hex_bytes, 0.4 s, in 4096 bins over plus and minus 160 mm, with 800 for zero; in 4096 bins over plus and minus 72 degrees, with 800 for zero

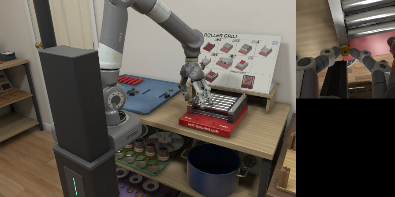R 186 497 1160, -1 100 0, 67 0 -74, 19, tips 0 -23 175, 30 95 176, 0 19 177, -30 94 176. Base. Camera 620, -2 39 92, 100 5 0

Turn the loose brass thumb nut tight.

7F47FB7FE801800CB1F8B800800800800800800800800800800800800800800800
